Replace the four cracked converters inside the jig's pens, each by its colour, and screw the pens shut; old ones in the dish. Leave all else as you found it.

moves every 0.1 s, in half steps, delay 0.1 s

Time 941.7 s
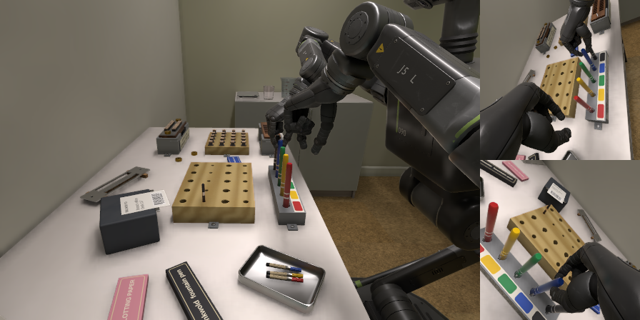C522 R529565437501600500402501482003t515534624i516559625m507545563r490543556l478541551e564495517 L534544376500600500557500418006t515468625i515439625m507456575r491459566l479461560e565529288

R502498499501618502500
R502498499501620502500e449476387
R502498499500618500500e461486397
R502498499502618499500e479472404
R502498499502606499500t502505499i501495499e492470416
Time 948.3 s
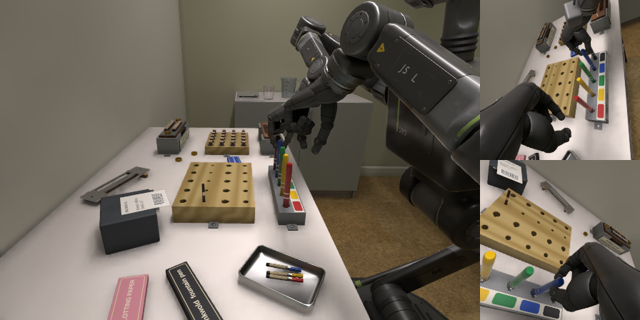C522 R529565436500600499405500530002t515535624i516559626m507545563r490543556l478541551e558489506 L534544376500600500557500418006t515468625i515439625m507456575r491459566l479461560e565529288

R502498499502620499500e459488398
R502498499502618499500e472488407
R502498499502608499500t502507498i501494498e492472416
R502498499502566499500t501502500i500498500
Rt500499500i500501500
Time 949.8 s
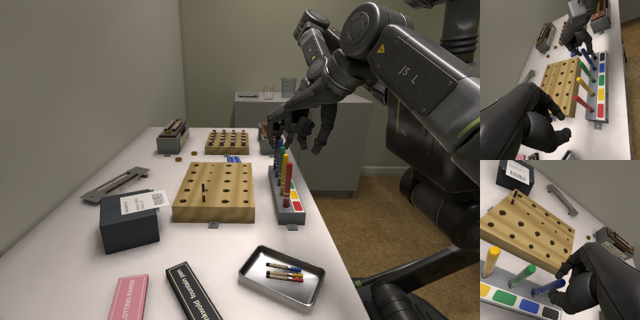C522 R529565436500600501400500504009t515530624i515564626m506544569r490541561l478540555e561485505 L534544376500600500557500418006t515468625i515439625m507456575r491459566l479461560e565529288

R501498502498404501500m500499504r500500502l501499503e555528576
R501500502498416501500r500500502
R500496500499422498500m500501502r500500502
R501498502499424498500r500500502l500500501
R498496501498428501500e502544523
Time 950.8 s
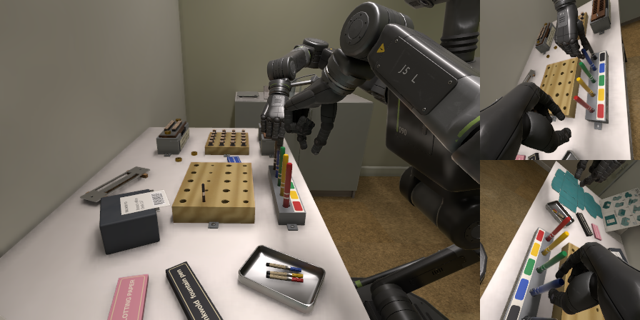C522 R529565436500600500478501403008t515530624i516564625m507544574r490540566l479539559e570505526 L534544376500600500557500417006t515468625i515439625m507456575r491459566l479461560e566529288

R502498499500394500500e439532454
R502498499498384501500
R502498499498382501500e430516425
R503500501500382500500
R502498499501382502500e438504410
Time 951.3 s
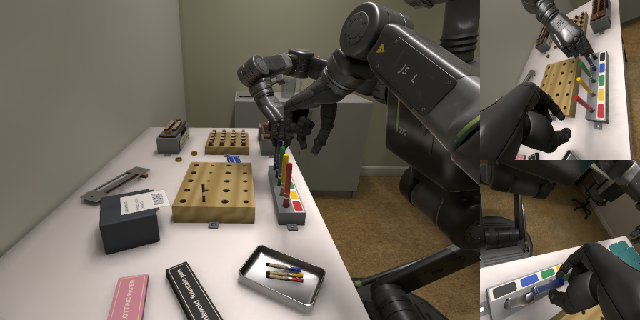C522 R529565436500600499572499431009t515530624i516564625m507544574r490540566l479539559e555513514 L534544376500600500557500418006t515468625i515439625m507456575r491459566l479461560e566529288

R502498499501382502500e447500410
R503498501501386502500t500501500
R501500502503422501500t500505500i500497500e473498442
hold
R500498504503498501500t500504500i500496500
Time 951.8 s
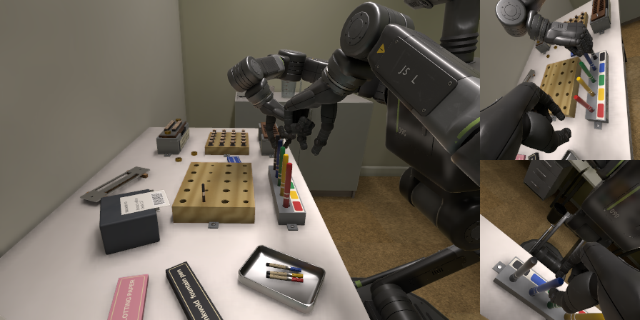C522 R529565436501600499600499507007t515531624i516563625m507544574r490540566l479539559e543514495 L534544376500600500557500418006t515468625i515439625m507456575r491459566l479461560e565529288

R503498505501508502500t499504500i500496500
R502498504501542502500t500501500i500499500
R503500501501582502500t501506498i501496498m500500498r500500499l500501499e528496555
R502500504500610500500t502509497i501493497m500500497r500500497l501500497
R502498504498618501500e554492587
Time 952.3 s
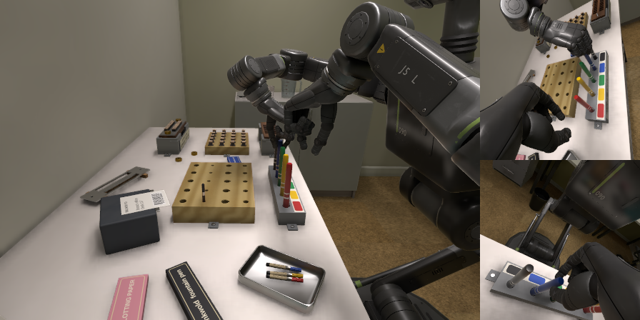C522 R529565436500600501596500472002t515535624i516560625m507544573r490540565l478539559e545513500 L534544376500600500557500418006t515468625i515439625m507456575r491459566l479461560e566529288

R503498501498620501500i501493498m500500497r500500497l501501497
R503496501500620500500m500500497r500500497l501501497
R503498501498618501500m500500497e573482576
R503498501498618501500m500500497r500500497l500500498
R504496498498606501500e564454543
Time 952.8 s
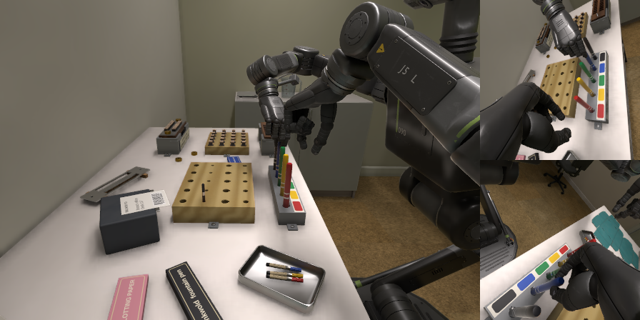C522 R528565436500600501524501403001t515536624i516560625m507544569r490540561l479540554e561511520 L534544376500600500557500418006t515468625i515439625m507456575r491459566l479461560e566529288

R504498498498592501500m500500497r500501497l500500498
R504498498498584501500e538442506
R504498498498578501500m500500497l500501498
R504498498501572502500m500500497r499501498
R504498498501568502500e501476488
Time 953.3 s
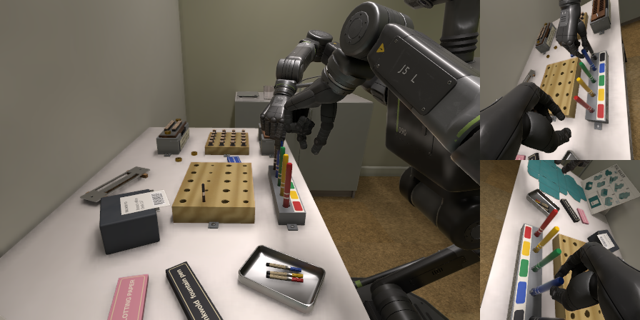C522 R529565436501600500449500414002t515535624i516560625m507544565r491541558l479540552e573498526 L534544376500600500557500417006t515468625i515439625m507456575r491459566l479461560e565529288

R504498498500572500500e486508493
R502498499500580500500m500501499r500502499l500501499e470520488
R502498499501586502500
R501498497501596502500
R501498497501606502500
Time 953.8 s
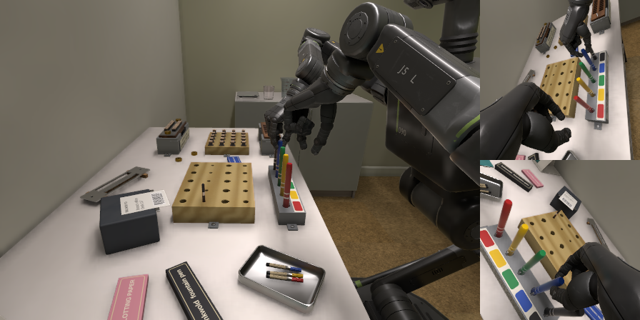C522 R529565437501600500406501466002t515536624i516560625m507545563r490543556l478542551e569497522 L534544377500600500557500418006t515468625i515439625m507456575r491459566l479461560e565529288

R501498497501612502500e434456392
R501498497501616502500
R499498498503616501500t504508498e447470381
R500498500503618501500
R500498500503618501500e469486404
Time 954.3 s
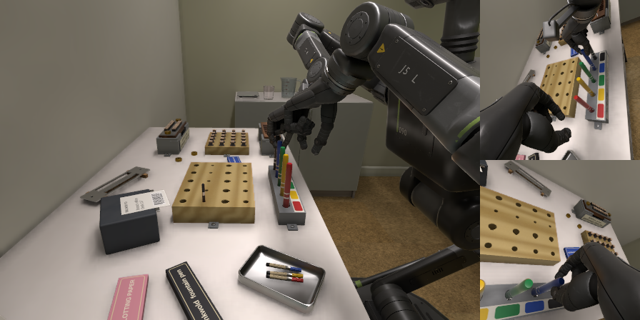C522 R529565436501600499414501552002t513536624i516560625m507545563r490543556l478542550e554488497 L534544376500600500557500418006t515468625i515439625m507456575r491459566l479461560e565529288

R502498499502616499500i501495499e485476410
R502496499503584501500t503503499i500498499e499470432
R500496500503540501500t501500500i499500500
R501498502500512500500t501499500i500501500
R502498504t501498500i500501500
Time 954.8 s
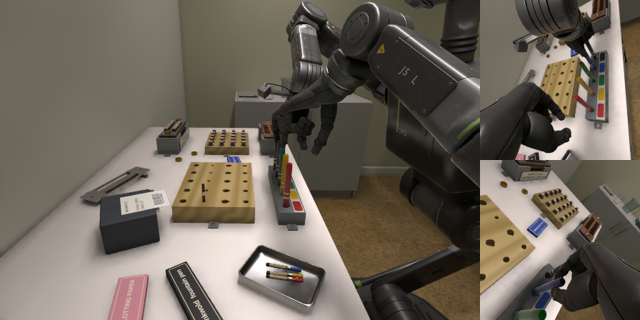C522 R529565436500600500477500597004t513534624i515561625m507545563r490543556l478542550e550483479 L534544376500600500557500418006t515468625i515439625m507456575r491459566l479461560e565529288

Rt500498500i500502500
Rt500498500
hold
Rt501497500m500500502r500499502l500499501
Rm500499507r500498506l501498505
Rt502498500m500499505r500499505l500498504
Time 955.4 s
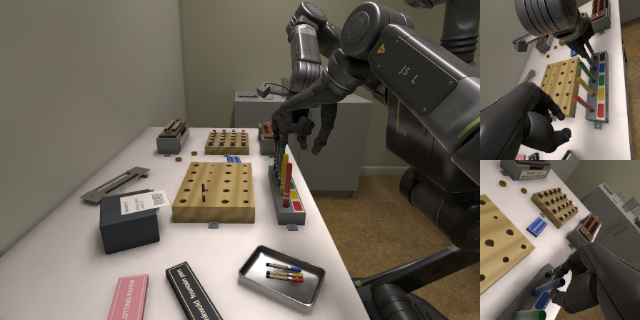C522 R529565436500600500477500597008t513531624i516563625m507545564r490542557l478541551e550483479 L534544376500600500557500418006t515468625i515439625m507456575r491459566l479461560e565529288

Rm499499508r500497505l501499506
Ri500501500r500498504
Rm499500505l501500504
R503494501m500500502r500500502l500500502 L502498504
R503486501m500500502r500500502 L503498507
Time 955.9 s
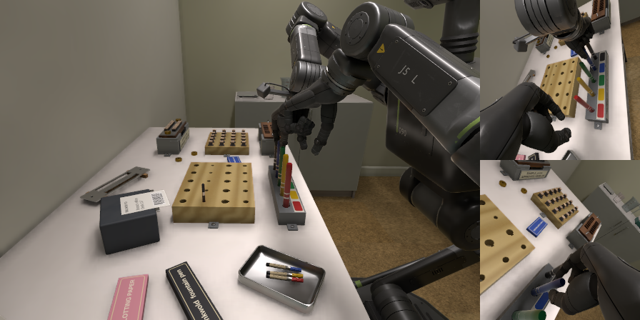C522 R529565436500600500477500597009t515530624i516565625m506543573r490539564l479539558e550483479 L534544376500600500557500418006t515468625i515439625m507456575r491459566l479461560e565529288

R502472504r500501501e512482503 L502498514
R501460513r500501501l500500501e527464505 L503498525
R502456523e535458513 L503496534
R504468547e532472536 L503498539
R505484562 L502498541
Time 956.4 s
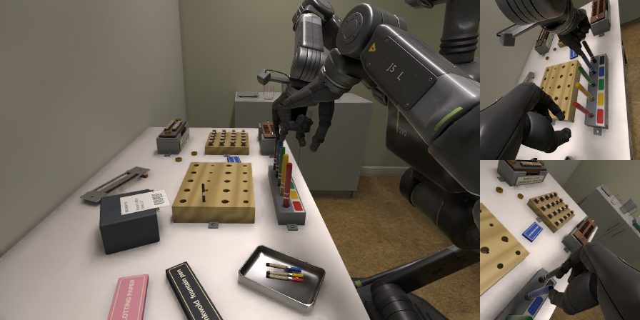C522 R529557439500600500477500597009t515530624i516565625m506543574r490540566l478539560e555477481 L534544381500600500556500417006t515468625i515439625m507456575r491459566l479461560e562528291

R504504560 L503498540
R503520545 L503498534
R502532523 L502498523
R502536508 L502498514
R502528499
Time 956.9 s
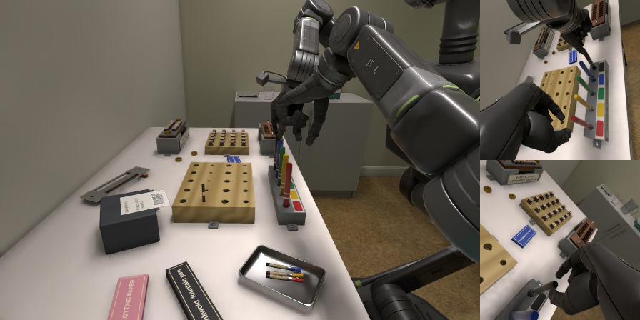C522 R529561450500600500477500597009t515530624i516565625m506543574r490540566l478539560e558478491 L534544390500600500556500417006t515468625i515439625m507456575r491459566l479461560e555527298

R502518499
hold
R503502501
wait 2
R501498502500498500500t500501500
R501498502500496500500t500504500i500496500
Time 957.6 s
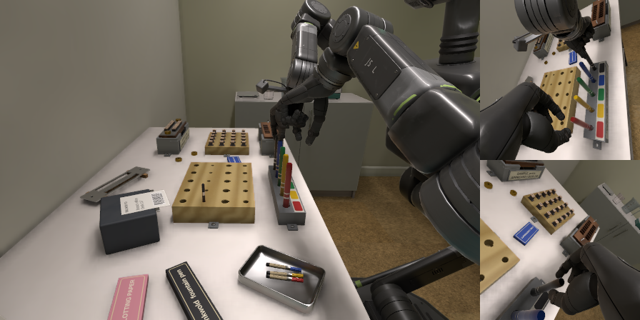C522 R529565450500600500477500597009t515530624i516565625m506543574r490540566l478539560e556480490 L534544390500600500557500418006t515468625i515439625m507456575r491459566l479461560e554527298

R501498502500496500500
R503498501500488500500t500504500i500496500
R502498499500450500500t500504500i500496500e515494524
R500498500498410501500t500504500i500496500
R504498503498388501500t500501500i500499500e544504581
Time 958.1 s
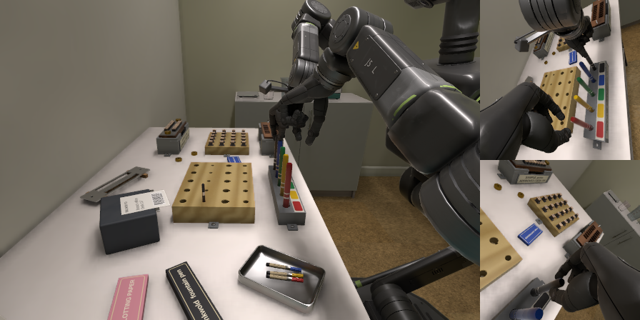C522 R529565450501600500463500593003t515534624i516561626m506543574r490540566l478539560e557480492 L534544390500600500557500418006t515468625i515439625m507456575r491459566l479461560e554527298

R504498503498382501500t500505498i501494498m500500498r500500499l501500499
R504498503501382502500t500508497i501492497m500500497r500500497l501500497e562532610
R501498502501386502500
R502496499500392500500t499509497i502491497m500500497r500500497e572554603
R503496501498396501500t497508498i501492498m500500497r500500497l500500498
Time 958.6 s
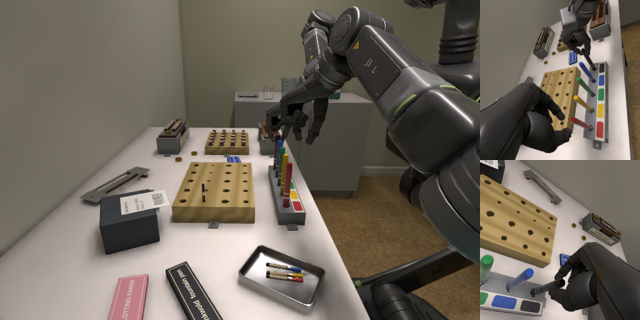C522 R529565450500600500402500518001t517535624i516559625m506543572r490540563l479540557e571486516 L534544390500600500557500418006t515468625i515439625m507456575r491459566l479461560e554527298

R501496502498406501500m500500497l501500498e563548568
R501498502498416501500m500500497r500500497l501500498
R500498500500422500500m500500497r500500497l500501498
R500498500500424500500e512556530
R498496501497426499500m500500497r500501498l500500498e498570525
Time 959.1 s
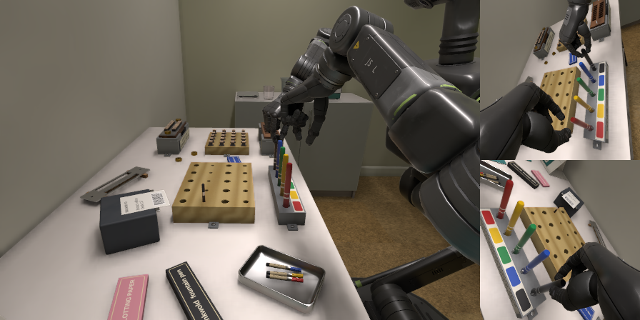C522 R529565450500600501420501441001t515535624i516559626m506544568r491540560l479540554e584497532 L534544390500600500557500418006t515468625i515439625m507456575r491459566l479461560e554527298

R499498503497426499500m500500497r500501498l500501498e488570517
R498498501497422499500
R500496500499416498500m500501498r499501499
R500496500499408498500
R499496498499398498500
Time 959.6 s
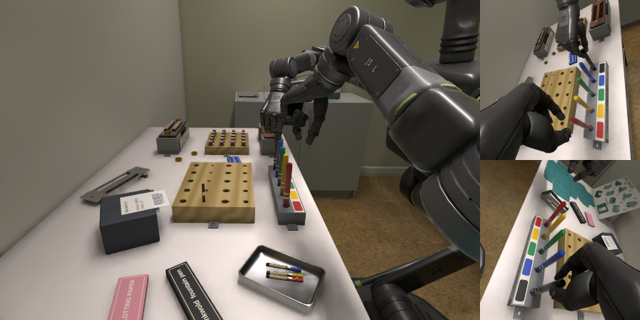C522 R529565450500600501476501403002t515535624i516559626m506544564r490541557l478541552e580510535 L534544390500600500557500417006t515468625i515439625m507456575r491459566l479461560e554527298

R499498498499390498500m500500499r500501499l500501499e424510451
R499496498499384498500
R499496498499382498500e418498428
R501496497500382500500
R501496497502382499500
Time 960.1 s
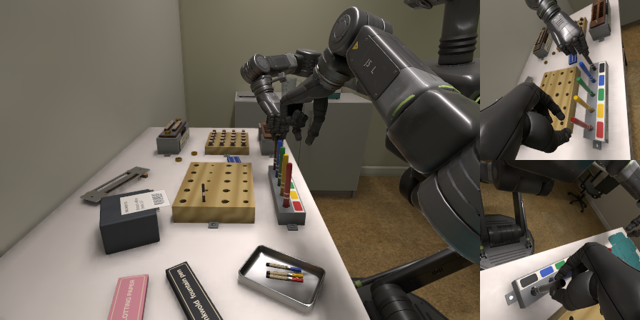C522 R529565450499600500566500425002t515535624i516559626m506545563r490542556l478542551e562513522 L534544390500600500557500418006t515468625i515439625m507456575r491459566l479461560e554527298

R501498497502382499500e436502420
R500496496502386499500t499506498i501493498r500501500e448486423
R503496496502428499500t500502499i501497499
R503496496502476499500t500499500i500501500r500499500
R502498499501538497500t500499500i500501500r500499500e509498514
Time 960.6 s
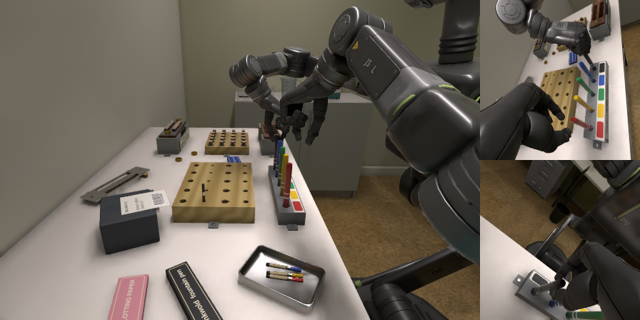C522 R529565450499600500600501508002t515535624i516559626m506545563r490543556l478542551e549512506 L534544390500600500557500418006t515468625i515439625m507456575r491459566l479461560e554527298

R502498499499586498500t499498500i499502500
R503496501500612500500i499502500e549498568
R503496501500618500500t500497500i500503500
R503496501500618500500i500502500e567498573
R503500501499620498500m500500502r500500503l500499501
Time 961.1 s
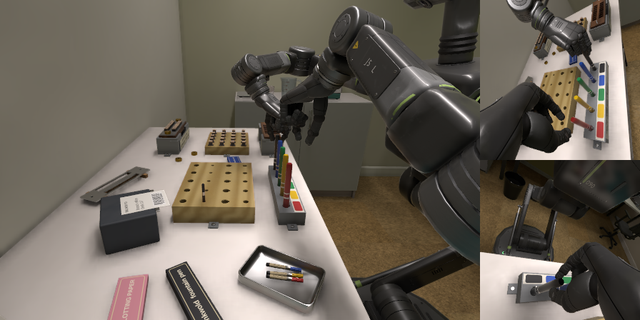C522 R529564450499600501583501444007t515532624i515563626m506545563r490542556l478542551e557511517 L534544390500600500557500418006t515468625i515439625m507456575r491459566l479461560e554527298

R502498499498620501500t500499500m500499507r500499504l501498505e583492569
R502498499498616501500m500500506r500499508l500498503
R504496498498608501500m500500503l501498505e573484543
R504498498498598501500m500498504l500500503e559476528
R504496498498590501500m500499504r500500502
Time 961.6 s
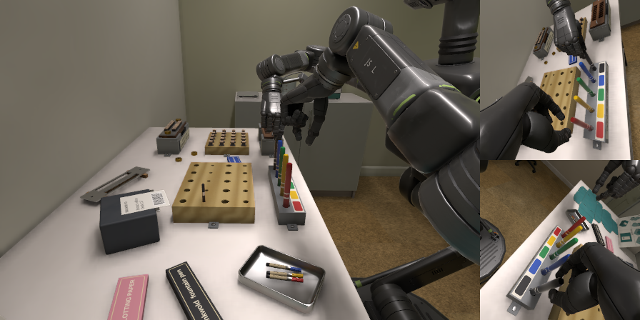C522 R529565450500600501494501400009t515530624i515564626m507544568r490540563l478540555e577509533 L534544390500600500557500418006t515468625i515439625m507456575r491459566l479461560e554527298

R502496499500582500500m500499504r500500502l500500502
R502498499500578500500l500499502
R502500499500576500500m500501502e504488498
R504498498500580500500e488506497
R501496497500584500500e467508487
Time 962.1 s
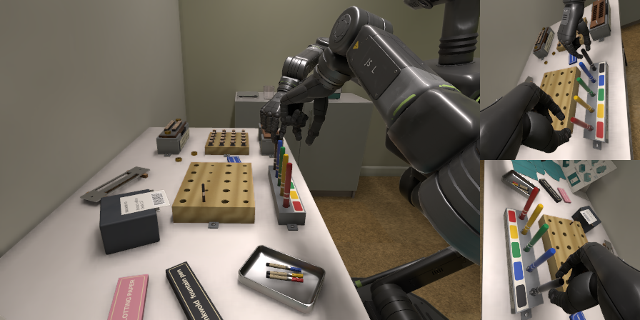C522 R529565450500600500429500429008t515530624i515564626m507543573r490540566l478539559e584504535 L534544390500600500557500418006t515468625i515439625m507456575r491459566l479461560e554527298

R499496498500590500500
R499498498500594500500
R499498498501602502500
R501498497501610502500e413448408
R502498499500616500500
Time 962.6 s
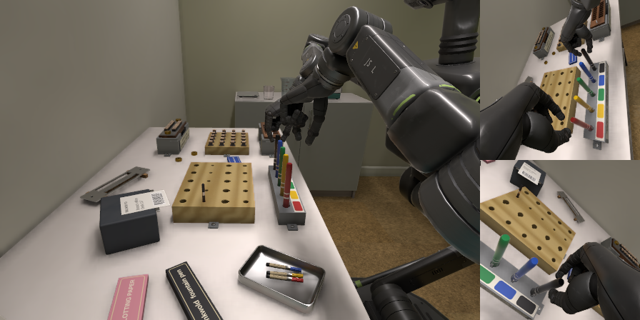C522 R529565450500600500400500501009t515530624i515564626m507544574r490541566l478539559e572500526 L534544390500600500557500418006t515468625i515439625m507456575r491459566l479461560e554527298

R502498499500618500500e425458391
R502498499502618499500e438466395
R503498501502618499500e460454400
R503498501501608497500t500503500i500495500e478452411
R503496501502568499500t500505500i501493500
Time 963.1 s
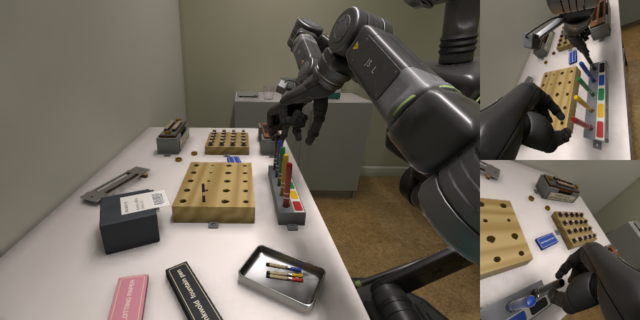C522 R529565450500600500449500586009t515530624i515564626m507544574r490541566l478539559e555490500 L534544390500600500557500418006t515468625i515439625m507456575r491459566l479461560e554527298

R502498499500522500500t500505500i501493500
R503500501500498500500t500505500
R501498502499484498500t500502499i501495498
R501498502499446498500t500507498i501491497m500500498r500500498l501500499
R503500501500408500500t500509497i501489496m500500497r500500497l501501497e532498558
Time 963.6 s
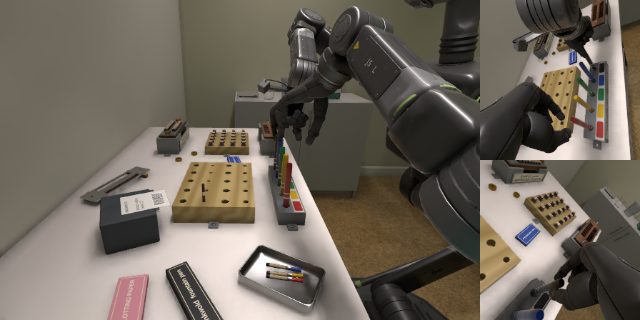C522 R529564450500600500472500596003t515534625i516559626m507544574r490541566l478539559e554485494 L534544390500600500556500417006t515468625i515439625m507456575r491459566l479461560e554527298

R503498501498386501500t501509497m500500497
R503498501500384500500t502510497m500500497r500500497l501500497e556518595
R503498501500384500500m500500497r500500497l500500498
R503498501500386500500t501509497m500500497l500500498e577546608
R503498501498392501500m500500497r500500497l500500498
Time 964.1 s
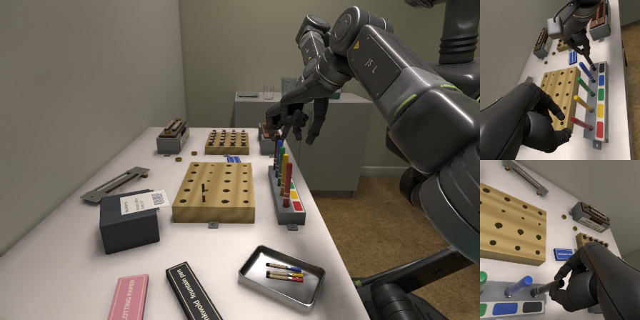C522 R529564450501600500406501534002t515534624i516558626m507544570r490540562l479540555e566489514 L534544390500600500557500417006t515468625i515439625m507456575r491459566l479461560e554527298

R503498501498396501500e576556584
R503498501498404501500m500500497r500500497l500501498
R503498501498412501500
R500498500498418501500m500500497r499501498l500501498
R500496500498420501500
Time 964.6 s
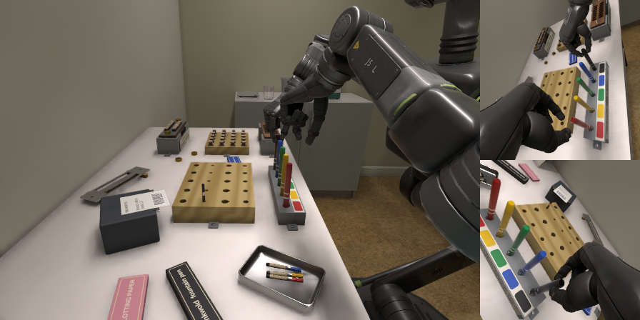C522 R529565450500600501414500449002t515534624i516558626m507544566r491540558l479541552e582502533 L534544390500600500557500418006t515468625i515439625m507456575r491459566l479461560e554527298

R500496500499422498500e499536512
R500498500499422498500m500501498r500501499l500501499
R500498500499418498500
R500496500500410500500
R502498499499402498500r500502499
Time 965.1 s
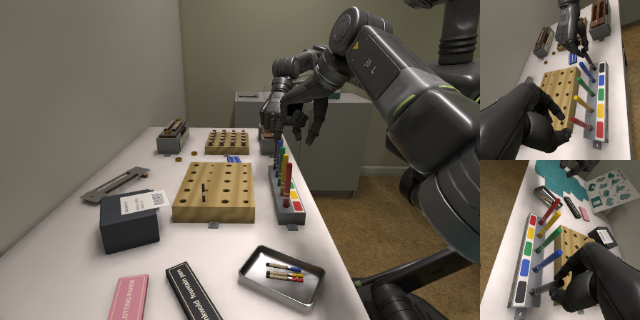C522 R529564450500600501467500406003t516534624i516558626m507545563r490542556l478542551e581510535 L534544390500600500557500418006t515468625i515439625m507456575r491459566l479461560e554528298

R502498499499394498500e430514458
R502496499499384498500
R502496499500380500500e414500430
R501498497502382499500
R501496497502384499500
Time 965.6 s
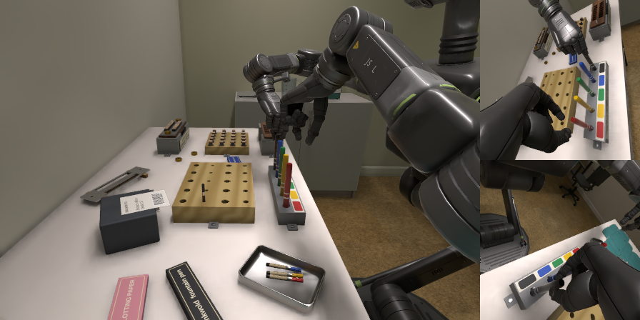C522 R529565450499600500558500419003t516534624i516558626m507545562r490543556l478542551e564513524 L534544390500600500557500418006t515468625i515439625m507456575r491459566l479461560e554527298

R502498499502384499500e434498420
R500496500502382499500
R500496500502404499500e461480436
R502498499502446499500
hold
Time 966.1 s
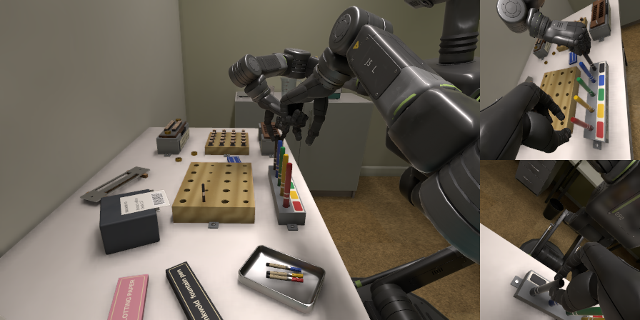C522 R529564450500600499600500503003t516534624i516558626m507545562r490543556l478542551e549512506 L534544390500600500557500418006t515468625i515439625m507456575r491459566l479461560e554527298

hold
hold
Rt500507498i501492497
R502496499502510499500t500503499i500497499
R502498499500550500500t500499500i500501500
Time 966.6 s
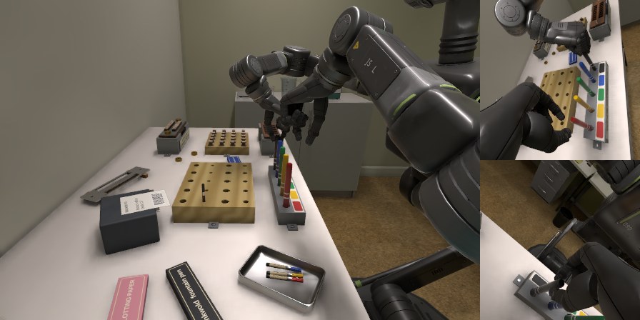C522 R529564450500600500599500511003t515534624i516558626m507545562r490543556l478542551e549511505 L534544390500600500557500418006t515468625i515439625m507456575r491459566l479461560e554527298

R500498500500590500500t500499500i500501500e533504551
R501498502500614500500t500498500i500502500
R503496501500616500500t500497500i500502500e561496573
R503496501498618501500i499502500
R503496501499618503500t500499500
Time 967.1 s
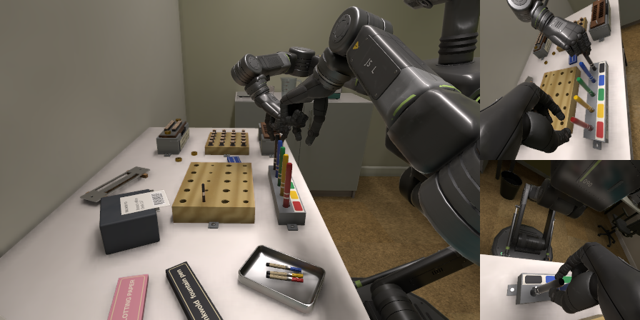C522 R529564450500600501581500441007t515532624i516561626m507545562r490543556l478542551e558511517 L534544390500600500557500418006t515468625i515439625m507456575r491459566l479461560e554527298

R503500501500616500500i500502500m500500502r500499502l500499501e580498567
R502498499500616500500m500499507r500498506l501498505
R502498499498606501500m500499505r500498504l500498504e571478540
R504496498499596503500m499499507r500498507l501499506
R504496498498590501500m499500505l500499504e547468516
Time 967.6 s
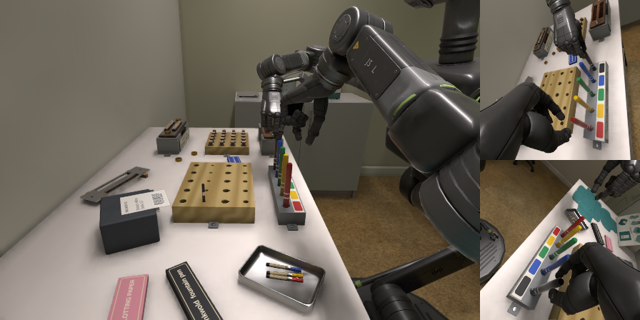C522 R529564450500600501502501400009t515531624i515564626m507544566r490542559l478540553e577509533 L534544390500600500557500418006t515468625i515439625m507456575r491459566l479461560e554527298

R501498497498582501500t500499500m499500505r500499505l501499504
R502498499500578500500m500500502l500500502
R504500498502578499500m500500502e499496498
R502498499500580500500e486514498
R500498500498584501500e470512488
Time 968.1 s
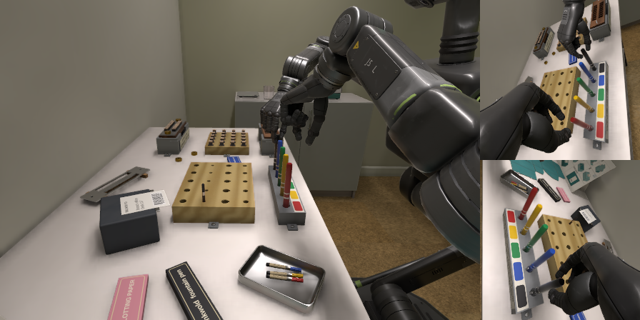C522 R529564450500600501429501430009t515530624i516564626m506544573r490540566l478539559e584503535 L534544390500600500557500418006t515468625i515439625m507456575r491459566l479461560e554527298

R500494500500588500500
R501496497500596500500
R499498498501602502500
R501498497501612502500e411448405
R502498499502616499500
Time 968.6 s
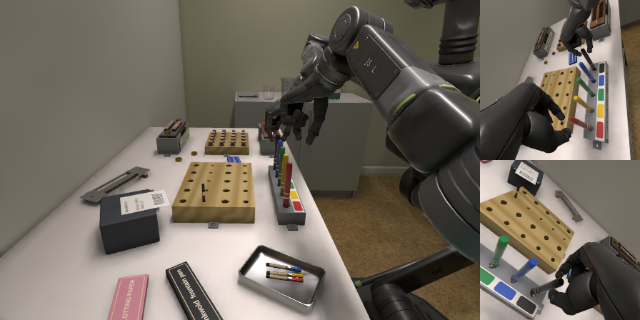C522 R529564450500600499400500503009t515530624i516564626m506544574r490540566l478539559e571500526 L534544390500600500557500418006t515468625i515439625m507456575r491459566l479461560e554527298

R502498499502620499500e421462387
R502500499501618497500e439466394
R502498499502618499500e462452399
R503498501502604499500t500503500i500494499e481452416
R502496499500562500500t500504500i501493499
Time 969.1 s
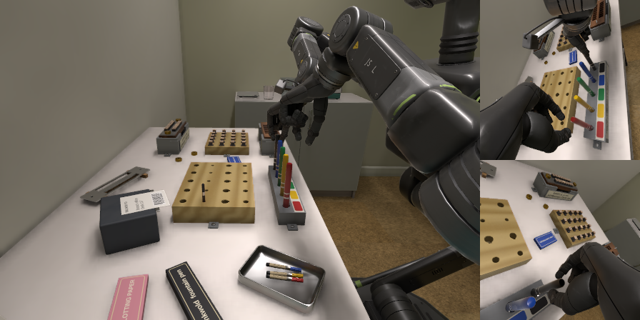C522 R529564450500600500451500587009t515530624i516564626m506544574r490540566l478539559e555489500 L534544390500600500557500418006t515468625i515439625m507456575r491459566l479461560e554527298

R503496501500520500500t500504500
R504498503500498500500t500504500i499500500
R503498501500480500500t500499500i500499500
R500498500500442500500t500503499i500495499m500500499r500500499e518494529
R501500502500404500500t500506498i502491497m500500497r500500497l501500497
